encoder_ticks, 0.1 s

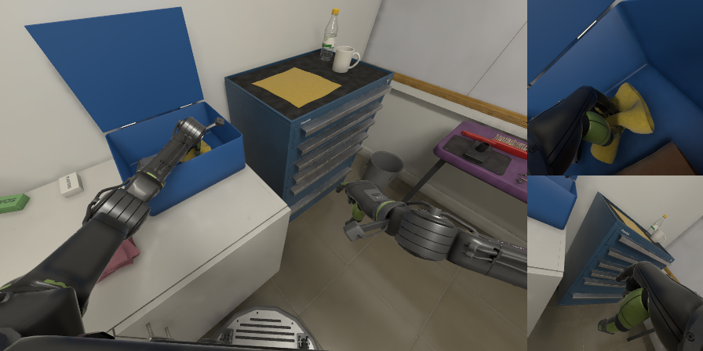R joints 43 71 -64 144 17 -65 72, 401 -198 125, 27 8 -96, 94 16 28, 54, tips 15 -1 125, 15 94 125, 7 43 74, -10 41 66, -21 39 60. L joints 55 20 -41 54 7 -71 63, 689 307 38, 9 4 -99, -75 -65 -10, 11, tips 14 -35 124, 22 -59 125, 4 -61 125, -13 -57 122, -28 -57 109. Torso joints 395. Base. Head 3 49. Camera 101 3 581, 66 3 -75, 5 -100 0
2535,2852,1320,3681,2243,1312,2862,54,15,-1,125,15,94,125,7,43,74,-10,41,66,-21,39,60,2677,2277,1579,2661,2130,1235,2770,11,14,-35,124,22,-59,125,4,-61,125,-13,-57,122,-28,-57,109,395,0,0,2048,2080,2602

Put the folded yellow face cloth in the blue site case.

2535,2852,1320,3681,2243,1312,2862,54,15,-1,125,15,93,125,7,43,74,-10,41,66,-20,39,59,2677,2273,1580,2649,2133,1241,2769,0,17,-51,118,21,-52,122,4,-58,123,-13,-55,122,-28,-57,109,395,0,0,2048,2079,2602
